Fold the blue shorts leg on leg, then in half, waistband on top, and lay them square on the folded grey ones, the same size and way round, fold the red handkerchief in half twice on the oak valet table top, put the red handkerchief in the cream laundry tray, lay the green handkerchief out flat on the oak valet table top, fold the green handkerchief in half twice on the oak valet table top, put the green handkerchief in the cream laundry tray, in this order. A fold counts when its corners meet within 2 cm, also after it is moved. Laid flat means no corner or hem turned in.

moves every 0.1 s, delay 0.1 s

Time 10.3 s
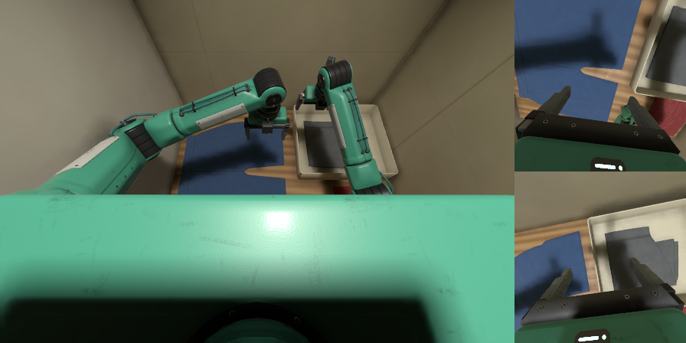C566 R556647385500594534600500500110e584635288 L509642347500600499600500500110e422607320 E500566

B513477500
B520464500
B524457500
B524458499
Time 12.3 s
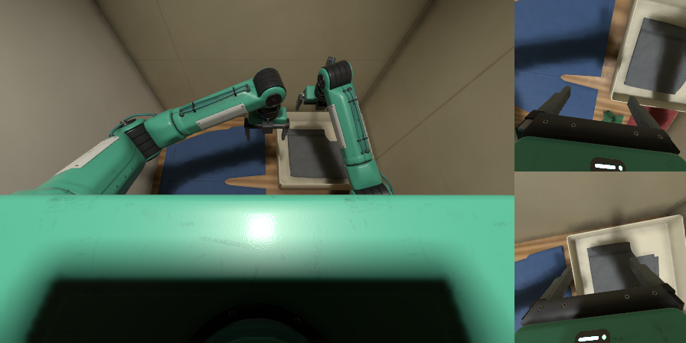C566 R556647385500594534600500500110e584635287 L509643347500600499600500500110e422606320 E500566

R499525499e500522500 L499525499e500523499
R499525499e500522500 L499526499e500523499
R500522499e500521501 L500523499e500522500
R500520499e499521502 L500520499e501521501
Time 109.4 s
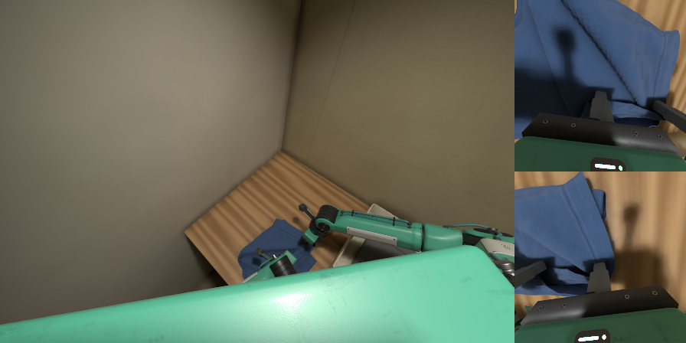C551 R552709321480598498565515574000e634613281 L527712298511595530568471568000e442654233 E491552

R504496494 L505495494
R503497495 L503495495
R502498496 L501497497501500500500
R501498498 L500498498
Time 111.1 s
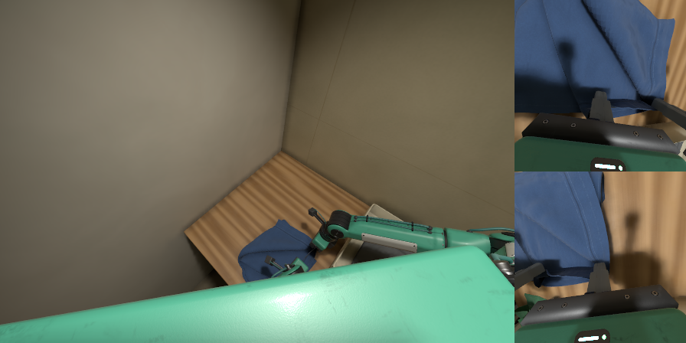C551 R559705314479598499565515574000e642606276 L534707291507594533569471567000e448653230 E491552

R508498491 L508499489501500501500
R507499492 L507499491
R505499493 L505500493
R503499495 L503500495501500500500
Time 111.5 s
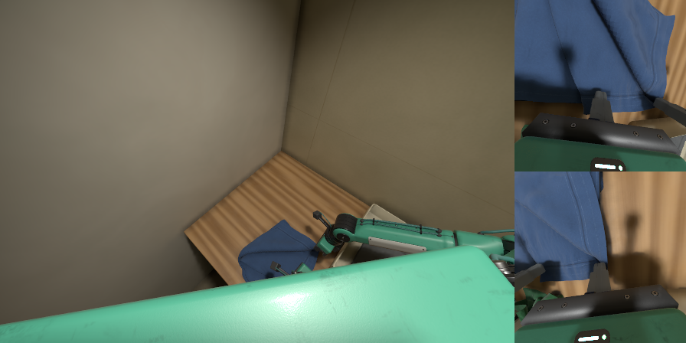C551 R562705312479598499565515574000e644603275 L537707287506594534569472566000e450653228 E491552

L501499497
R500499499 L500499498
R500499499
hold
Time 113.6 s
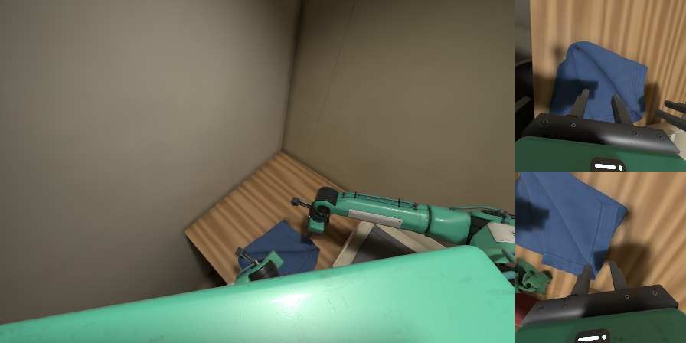C551 R551690325492599490517512598036e634606291 L507687295506592538571469563044e425653228 E491552

R488498510500483496500e483504520 L475497508e481497506
R488499510500484497500e484503520 L475497507499501501500e479496506
R488499511500484497500 L473498508e479495505
R487499510500483498500 L471499507498502501500
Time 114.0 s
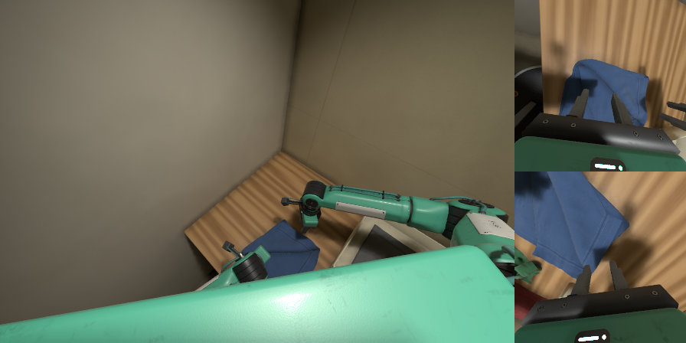C551 R546690330500599488494512599036e627608299 L497686298505593537573471562044e416651230 E491552

R488499510501483499500 L471499507497503502500
R487501509501483500500 L470499507497504502500
R486502510501483500500 L469499507497504502500
R486503509501484500500 L468500507496504503500e474491509
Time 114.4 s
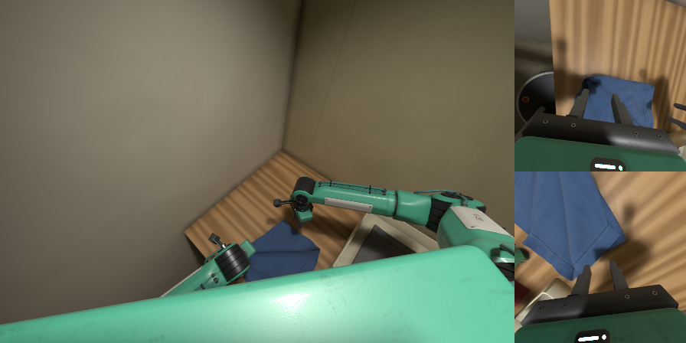C551 R541691334503599489472511595036e622609303 L486686301505594534576475560044e409649231 E491552

R485503509501484500500 L467500507496504503500
R485504508501483500500 L466499508497504503500
R485505508501483500500 L467499507497504502500
R487504508501485500500 L469499507497504502500
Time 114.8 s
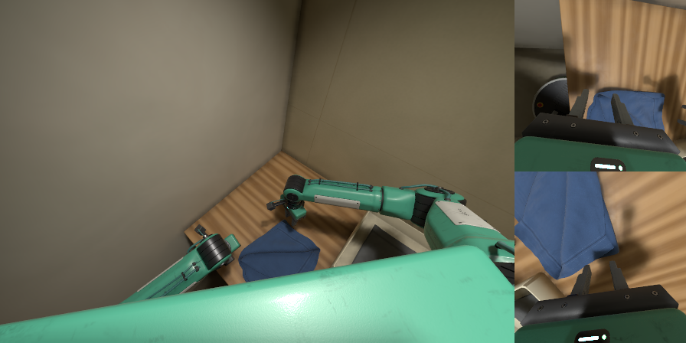C551 R536693337505599491450510586036e616610308 L472686305503596528580481556044e399645233 E491552

R489504506500487500500 L472500506497504502500
R491503505500490501500 L478500505
R493502504500493501500 L484499503499502501500
R496501501501496500500 L492499501
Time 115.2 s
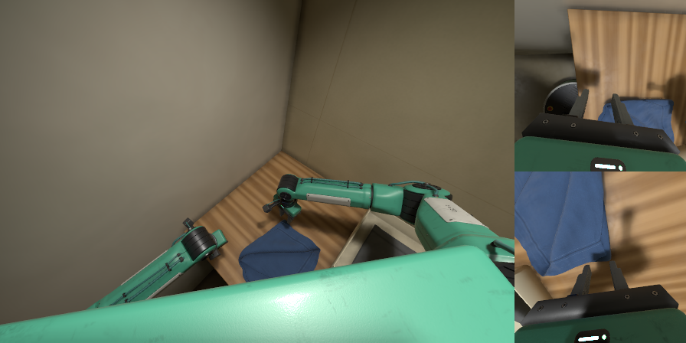C551 R531695340506600492436510576036e611611311 L462686307502597525583484553044e391641234 E491552

L497499500
hold
hold
hold
hold
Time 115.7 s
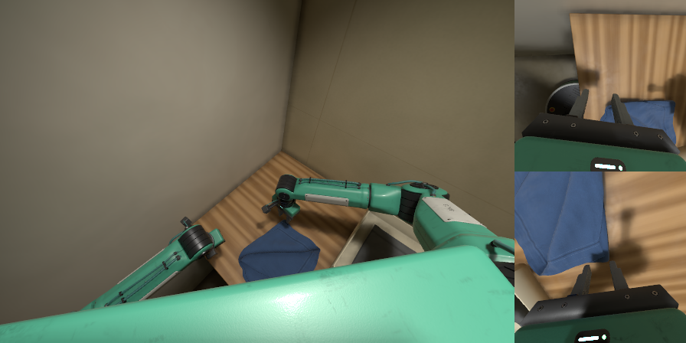C551 R531695341506600493434509574036e610611312 L460686308502597525584485552044e389640234 E491552

R501499499 L501500499
hold
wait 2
R501499498498497501492
R501499497497493502500
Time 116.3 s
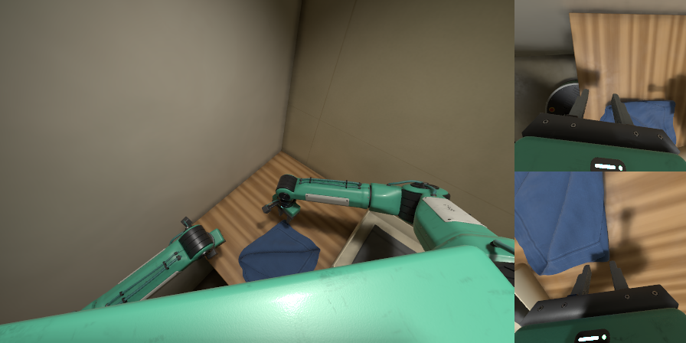C551 R531695341506600492433510573028e610611312 L461686308502597525584485553044e389640234 E491552

R501500497496490504500
R501500496496488504500
R501501495495486505500
R501501494494485505500
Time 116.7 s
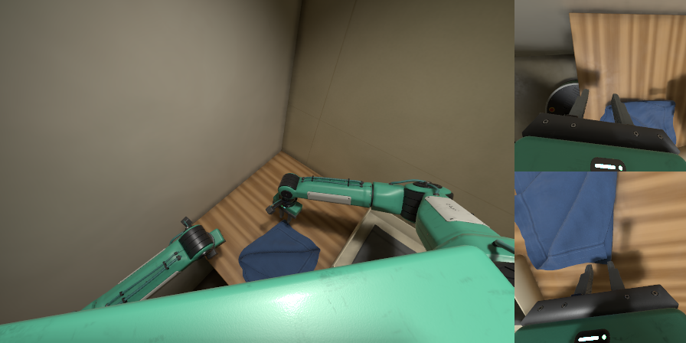C551 R531695339502599487421510560028e611610312 L461686308502597525584485553044e389640234 E491552

R501502495494485505500
R501502496495485505500
R500503496495486505500
R500503495494486505500
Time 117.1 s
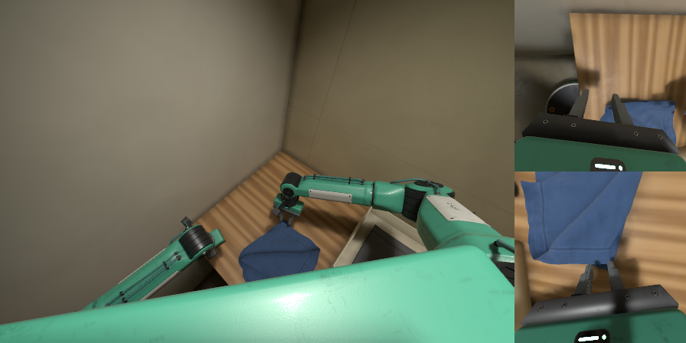C551 R532697338498598479409507541028e611609312 L461686308502597525584485553044e389640234 E491552

R500504495494485505500
R499504495494485505500
R499505495495486505500
R499505495495485505500
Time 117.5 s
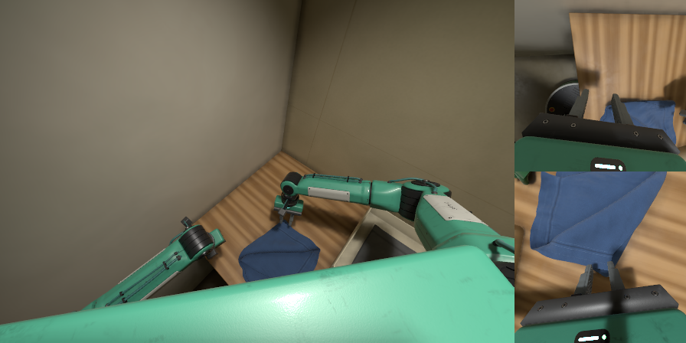C551 R531698336497596471403504523028e610610313 L461686308502597525584485553044e389640234 E491552

R499507495494485503500
R498508495493486502500
R498510495493487501500
R499510496495489500500
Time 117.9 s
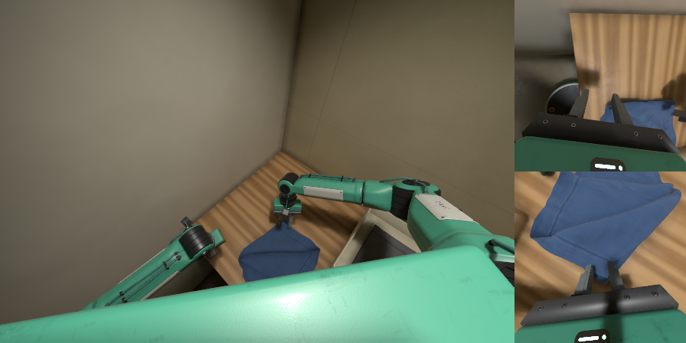C551 R531702334500592462400500501028e606611315 L461686308502597525584485553044e389640234 E491552

R499509496496491500500e485502507
R499507497497493500500e488501505
R499503498
hold
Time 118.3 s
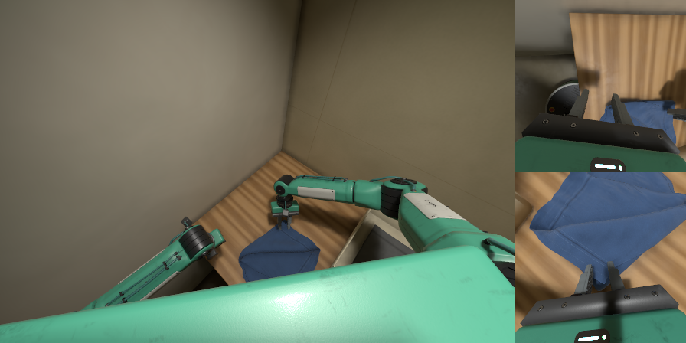C551 R530706333505590456401500489028e600613317 L461686308502597525584485553044e389640234 E491552

hold
R501501499
R500503499
R500505498
R500505498
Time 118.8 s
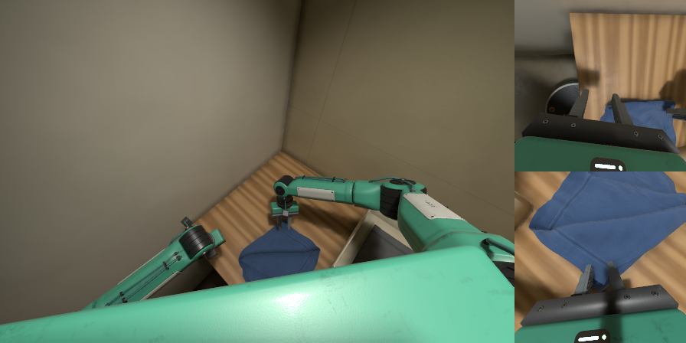C551 R531707333505590457401500489028e600613317 L461686308502597525584485553044e389640234 E491552

R500505497
R500505498
R500505498
R500505499
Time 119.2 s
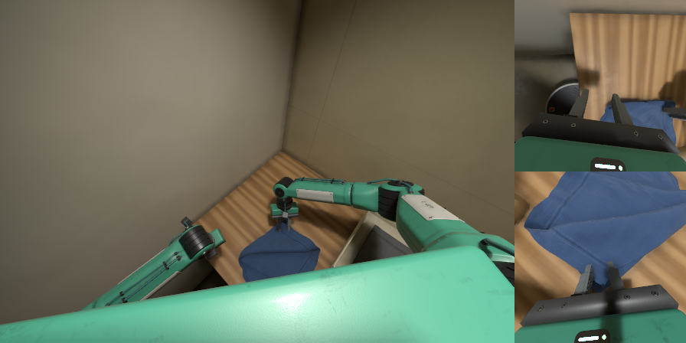C551 R531709332505590457401500489028e599614316 L461686308502597525584485553044e389640234 E491552

R500505499
R500505500
R500505499
R500505499
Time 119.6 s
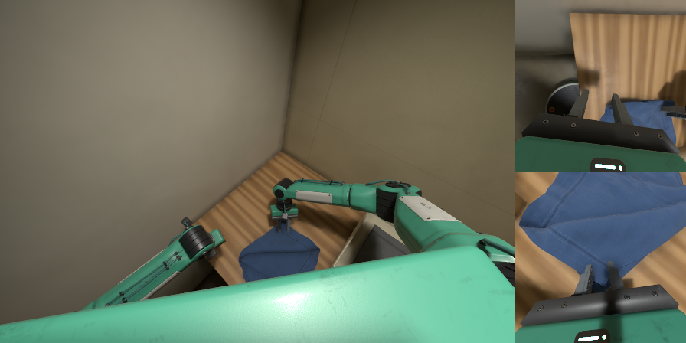C551 R531712332505590456401500489028e598616316 L461686308502597525584485553044e389640234 E491552

R500506499
R500498499
hold
hold
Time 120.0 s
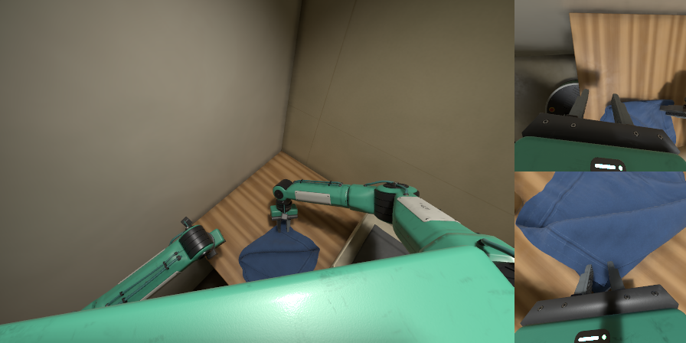C551 R530712333505590457401500489028e597616316 L461686308502597525584485553044e389640235 E491552

hold
hold
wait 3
R501501499
hold
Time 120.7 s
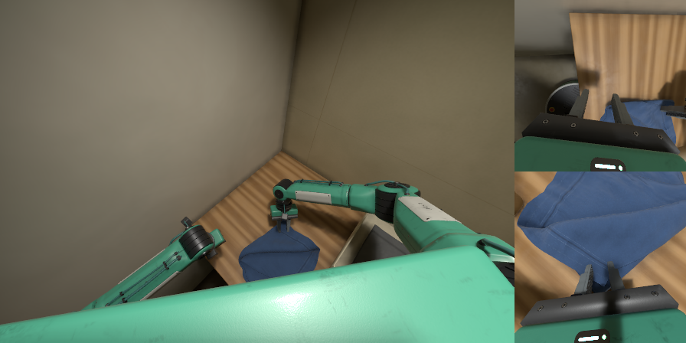C551 R530712333505590457401500489028e597616315 L461686308502597525584485553044e389640234 E491552

hold
R500500499
R500500499500500500495
hold
R500501499
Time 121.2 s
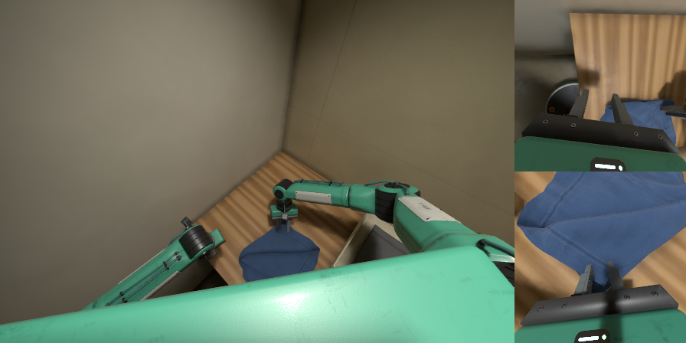C551 R531712333505590457401500489024e597616316 L461686308502597525584485553044e389640234 E491552

hold
R500500499501500500496
hold
R501501499500500500495
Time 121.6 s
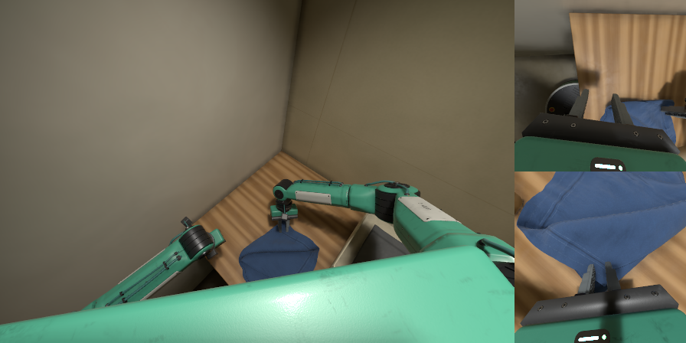C551 R530712333505590457401500489020e597616316 L461686308502597525584485553044e389640234 E491552

hold
hold
hold
R501500499500500500496
hold
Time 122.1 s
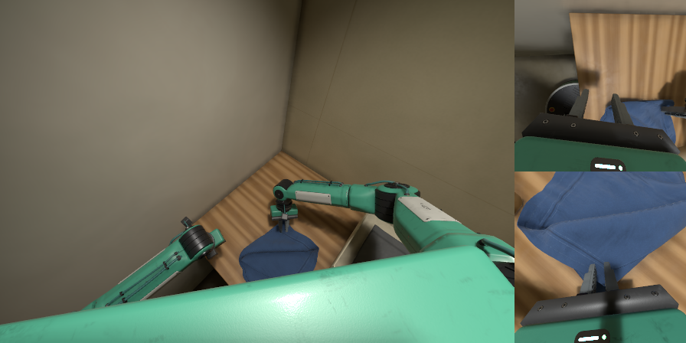C551 R531712333505590457401500489012e597616315 L461686308502597525584485553044e389640235 E491552

R500501499500500500494
R500501499500500500494
hold
hold
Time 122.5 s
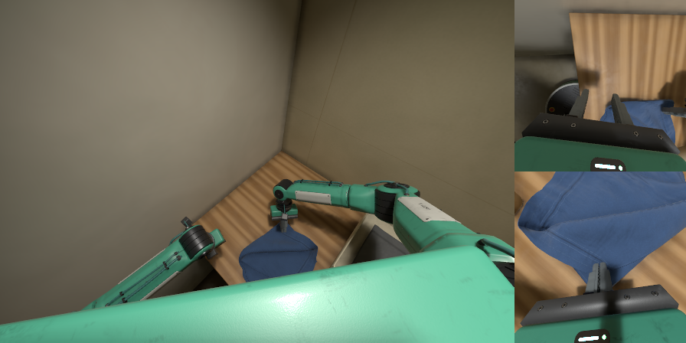C551 R531713333505590456401500489002e597616316 L461686308502597525584485553044e389640235 E491552

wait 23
R500501499
hold
hold
R500500499
hold
hold
R500501499
hold
hold
R500500499
hold
hold
R500501499
hold
hold
hold
R500500499
hold
hold
R500501499
hold
hold
hold
hold
hold
R500500499
hold
hold
hold
R500497497502500500500
